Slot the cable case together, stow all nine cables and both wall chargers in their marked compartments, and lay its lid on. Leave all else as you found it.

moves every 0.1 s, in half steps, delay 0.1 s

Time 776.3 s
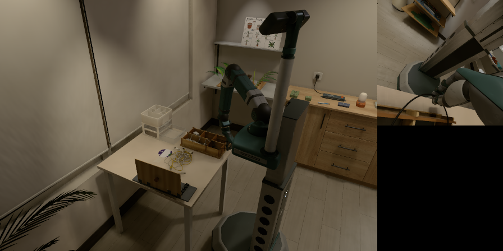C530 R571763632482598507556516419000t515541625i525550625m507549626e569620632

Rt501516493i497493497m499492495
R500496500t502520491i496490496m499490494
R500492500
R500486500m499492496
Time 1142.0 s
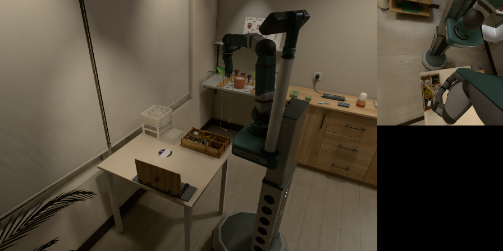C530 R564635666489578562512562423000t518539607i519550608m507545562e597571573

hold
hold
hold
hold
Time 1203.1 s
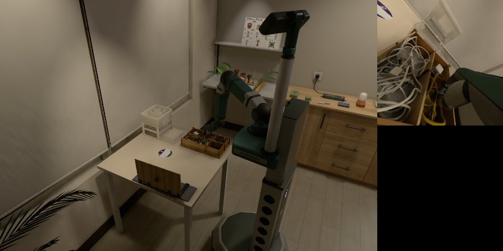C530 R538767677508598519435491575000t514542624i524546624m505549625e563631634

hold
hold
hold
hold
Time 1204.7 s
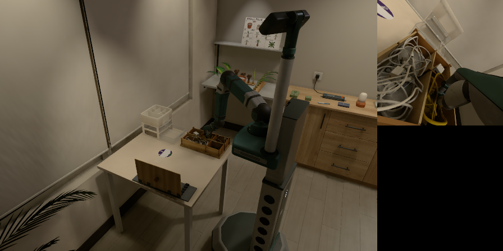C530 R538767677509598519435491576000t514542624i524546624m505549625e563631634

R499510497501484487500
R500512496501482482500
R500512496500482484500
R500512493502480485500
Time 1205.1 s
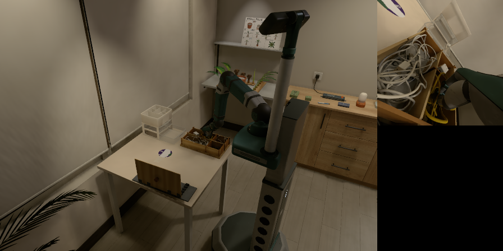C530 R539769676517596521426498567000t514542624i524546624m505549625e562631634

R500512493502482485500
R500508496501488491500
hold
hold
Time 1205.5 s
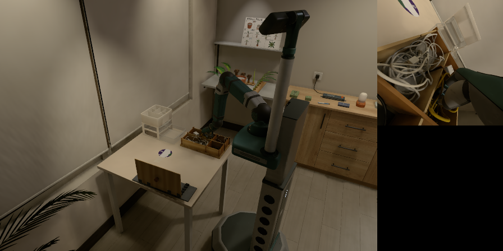C530 R539770676521595523421503561000t514542624i524546624m505549625e561632633

hold
hold
hold
R504500498t502513495i498496498m501494496
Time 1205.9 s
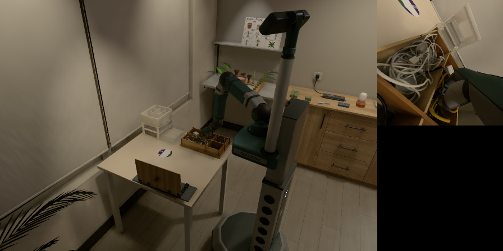C530 R539770676521595523421503561000t514542624i524546624m505549625e561632633

R505500496t501502498i500504500m501502498
R505498496500500500500t500492500i501512501m501511500
R504496498t500488500i501514501m500512500
R503494499t499486502i500512501m500512501
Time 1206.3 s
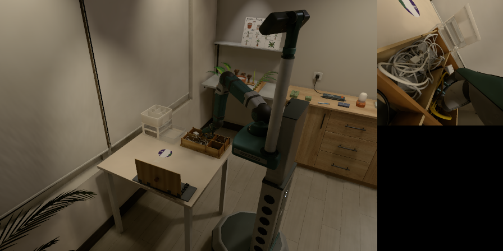C530 R540770675521595523421503561003t516539623i524555625m506558625e562631633

R503492499t499488501i499511500m500507500
R503490499t499491501i499508500m500504500
R501488498t499493501
R503486499t500499500i500504500
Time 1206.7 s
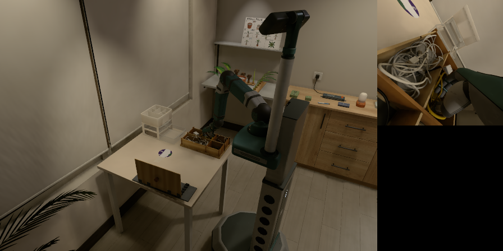C530 R540768675521595523421503561023t515528624i523566625m506565625e562630633

R503486499t501509498i500497499m500497499
Rt502514497i500494499m500494498
Rt501512497i500494499
hold
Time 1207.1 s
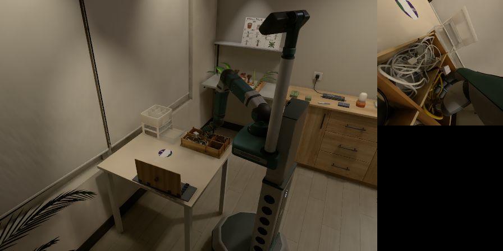C530 R540766675522595523421503561010t516537622i523562624m506561624e562628632

Rt500504499
Ri500499500
R500498500t500502500i500498500m500499500
R501494503
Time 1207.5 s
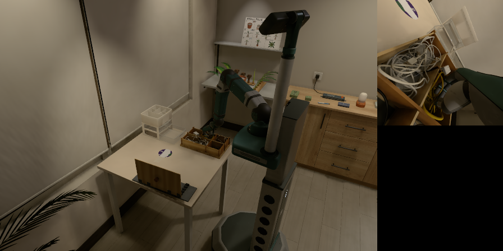C530 R540766675522595523421503561003t516542621i523560624m506560623e563628632

R500488507500502500500t500500501
R498484511t500498501i500501501m500500501
R497482512t500496501
R498482511t500496501
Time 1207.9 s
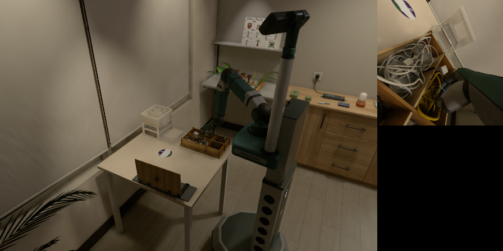C530 R540764676522595523421503562003t516541622i523560624m506559624e563626632

R499482509t499491502i500502501m500503501
R500480507500502500500
R500480507
R500480507499502502500
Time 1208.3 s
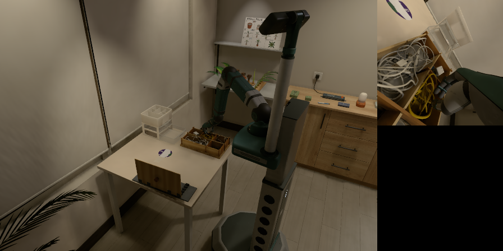C530 R540760678522595523422503562014t515533624i524562626m506562625e564623631

R500480504499504502500
R501480503
R501478503499504502500
R499484502
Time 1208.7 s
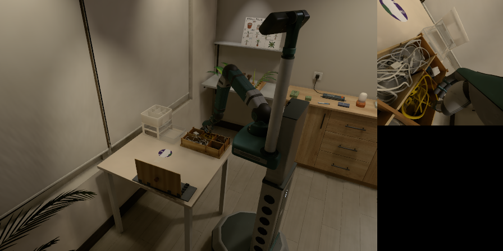C530 R540756679521595522423502563015t515532624i523562626m506562625e565620630

R499492502
hold
hold
R502496501497502501500t500501500i500498500m500499500
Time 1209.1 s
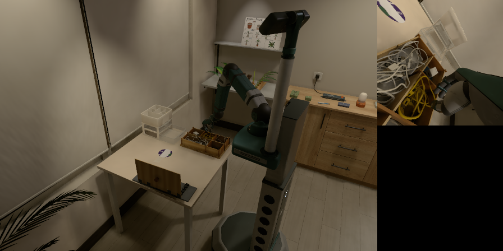C530 R540754679521595521423502564015t515532624i523562626m506562625e566618629

R511472504487512499500t500505500i500494500m500495500
R526446511472524500500
R547442518454544499500t500504500i500494500m500495500
R565454524438560496500t500504500i500494500m500495500
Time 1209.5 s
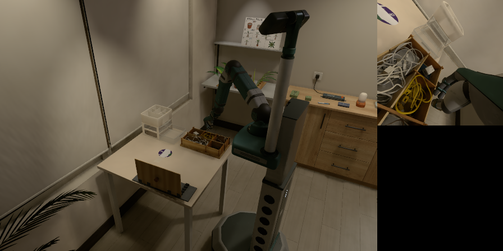C530 R543747680522597506431511572006t515536624i524557626m506558625e568613628

R573462526430572494500t500504500i500494499m500495500
R571468525436570491500t500504500i500496499m500495500
R549478515458546492500t500504500m500496500
Rt500502499i500498499m500499499
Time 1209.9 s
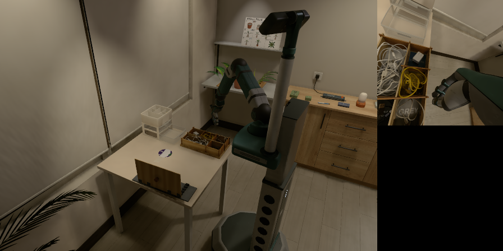C530 R557740683517588455470548582000t515540624i524551625m506552625e577611630

Rt501506498i499496499m500497498
R500502500500500500500i499497499
R497502498504496500500t501503499i499498500m500498500
R469510482528476507500
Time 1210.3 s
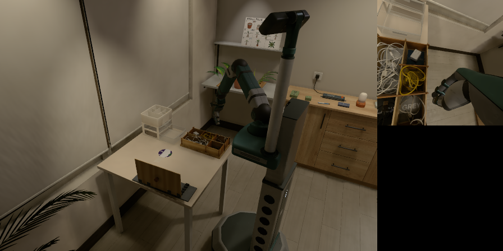C530 R558739683516586452472551582000t515541624i524550625m507551625e578612631

R439518462553456512500
R423522449568444514500
R423526446571442513500
R428532449569448512500
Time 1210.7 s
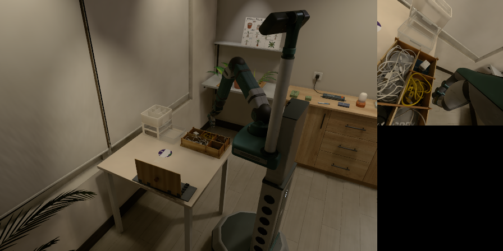C530 R545744676517599498441512579000t515541624i523550626m507550625e571607625

R434536455561456510500
R456542468542472508500
R478548482520486505500
R492546493
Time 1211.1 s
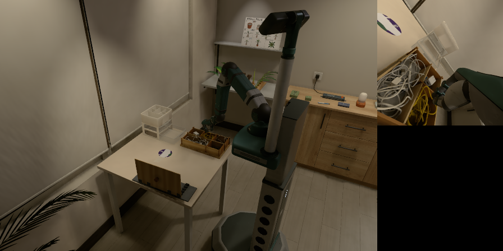C530 R535752671509595530425486565000t515541624i523550626m507550625e562618627

R498538496
R501532498500500500500
R503530499t501507498i499496499m499497499
R506528501500502500500t501511497i499494498m499496498
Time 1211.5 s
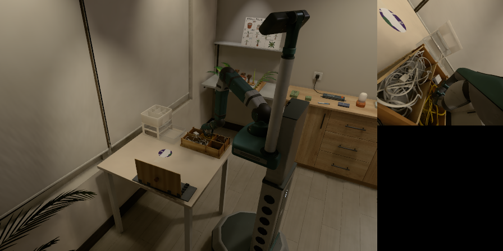C530 R535759671509595531425486564000t515541624i523549625m506550625e560625630

R507528504i499495498
R508526507498502499500
R509526508497502498500t501510496i498495498m500496498
R511526509497504498500t502511496
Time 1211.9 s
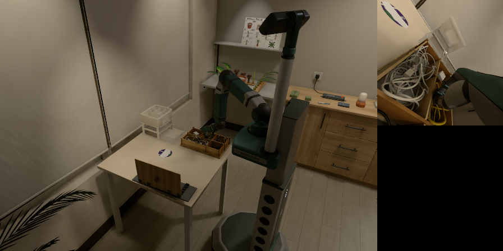C530 R537764671510595530425487565000t514542624i523547625m506550625e560629631

R512524507
R509506508498502499500
R506486506498502499500
R503462502
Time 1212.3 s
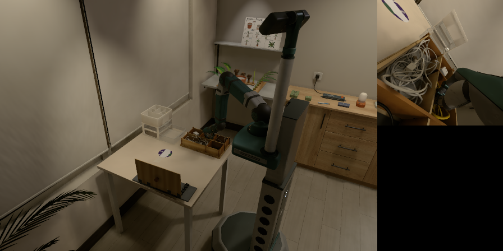C530 R539766673511595528427489567000t514542624i523547625m506549625e561631633

R502444501
R500432500
R500436500
R500460500
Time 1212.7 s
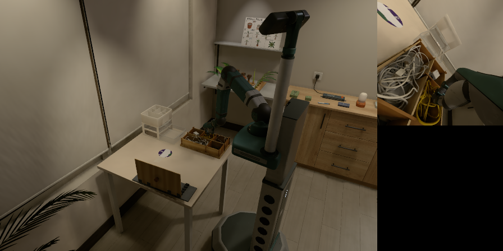C530 R539755673511595528427489567000t514542624i523547624m506549625e563622630

hold
hold
R500500500
Rt502507498i500498500m500497499
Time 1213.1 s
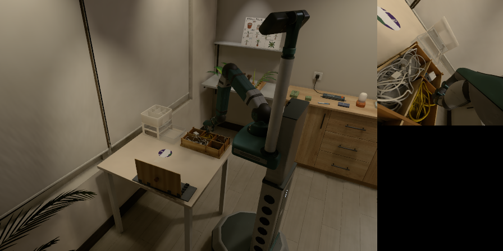C530 R539752673511595528427489567000t514542624i523547624m506549625e564617628

Ri500500499
Ri499499499
Rt501507498
Rt501502499i500499500m499499499
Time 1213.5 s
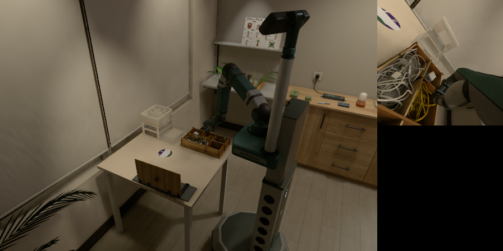C530 R539752673511595528427489567000t515543624i524550625m506550625e564617628

Ri500499500
Ri500499500m499499499
hold
R508486507491506499500
R522462518474518497500
R542448531453532493500
R559454541433548491500
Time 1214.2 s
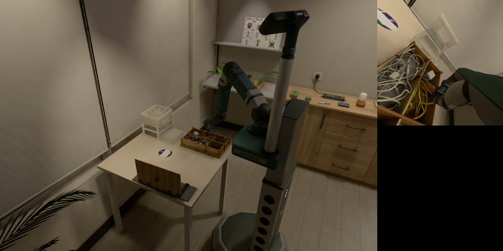C530 R541749674513597520430495572000t515543624i524550626m506551625e567613627

R570464547425558489500
R575468550423564485500
R563476539438550487500
R535486520467526493500
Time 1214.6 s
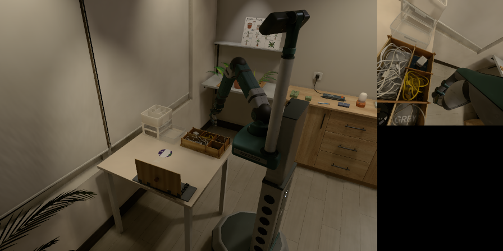C530 R554741681518592466462538584000t515543624i524550626m506551625e576609629

R511496504490508497500
hold
hold
hold
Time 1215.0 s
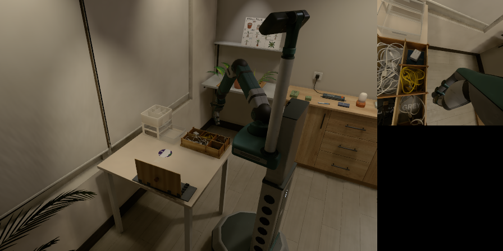C530 R558739682516586451474551582000t515543624i524550626m506551625e579612631

hold
R499502502
hold
hold
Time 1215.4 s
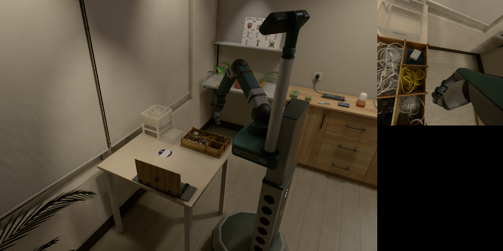C530 R558739683516586451473551582000t515543624i524550626m506551625e579612632

hold
hold
R470512480521490508500
R440524460542480515500
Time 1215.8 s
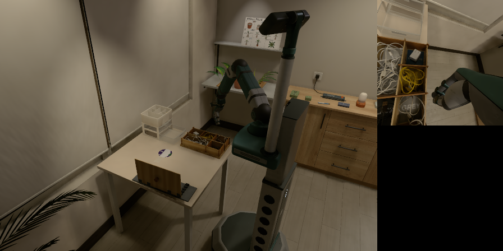C530 R558740683516586452473550582000t515543624i524550626m506551625e579612632

R424530447553476520500
R423530449554476522500
R425532450553476524500
R427534451550478525500
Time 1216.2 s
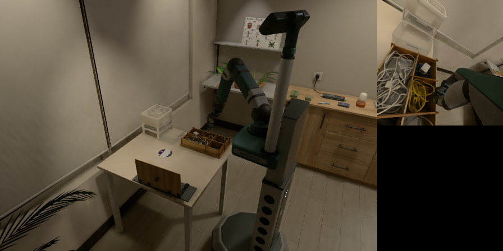C530 R543746675508599488454514588000t515543624i524550626m506551625e571609626

R443542460539484520500
R462548473524488514500
R484548488512494507500
R499542497505500503500
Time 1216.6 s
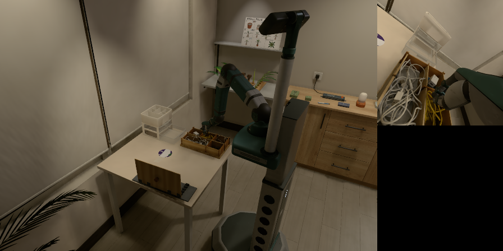C530 R533756669496599513445487582000t515543624i524550626m506551625e561620628

R509532505
R513526510500504500500
R514526513498504499500t501504499i499496499m500497499
R513524514498504499500t501509498i498494498m500495498
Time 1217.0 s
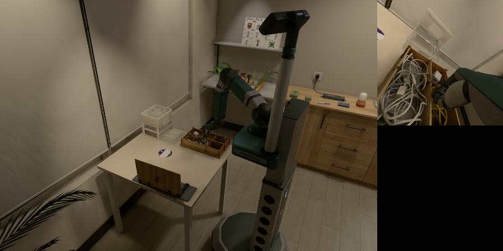C530 R535762671496599513447487584000t515543624i524550626m506550625e561626631

R511524513498504499500t501510497i498493498
R511526513498504499500
R509526512498504499500
R510526510
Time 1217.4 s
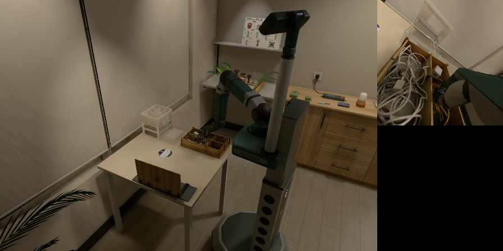C530 R537767673497599512449488585000t515544624i524548625m506550625e562631633

R509526512498502499500
R510522510498502499500
R507494508
R504466505500502500500
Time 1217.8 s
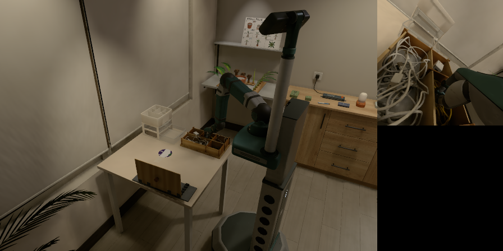C530 R538770675498599511450489586000t515544624i524548625m506550625e563634635

R502444504
R502434501
R500430500
R500434500
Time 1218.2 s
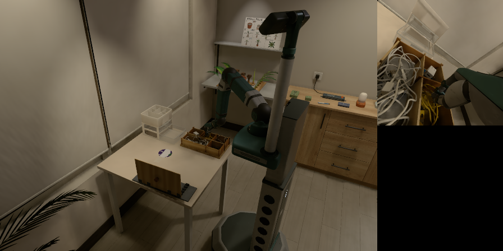C530 R538759676498599511451489586000t515544624i524548625m506550625e565625633

R500458500
hold
Rt501501500i499501500m500499500
hold
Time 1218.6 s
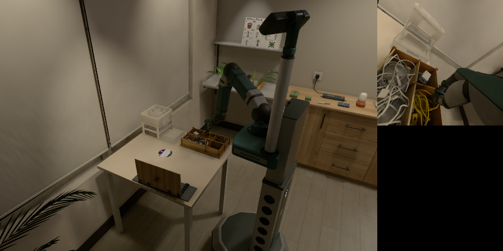C530 R538752676498599511451489586000t515543624i524549625m506550626e566617629

Rt501501499m500500499
Rt501501499i500499500m500499499
Rt501502499
R498496499498500499500i500498499
R498472499493500496500
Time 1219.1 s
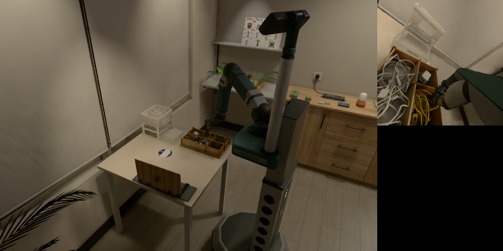C530 R538752676498599511451489586000t515543624i524550626m506551625e566617629

R494448499482500492500
R486436501462500482500
R479438500440502472500
R477442500430502466500
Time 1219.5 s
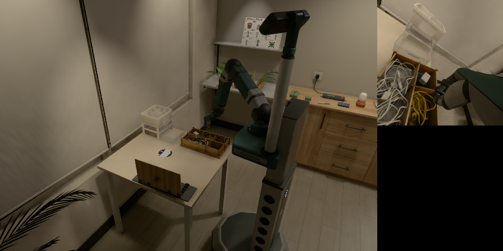C530 R537744675504600498450504587000t515543624i525550625m506551625e568608625

R479446500431502464500
R487464499454500476500
R494484499
Rm500498499
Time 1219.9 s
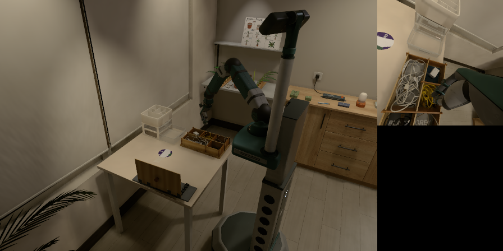C530 R534734673525587457457550576000t515543624i525550625m506551625e566608624

hold
hold
hold
R507520467510494506500
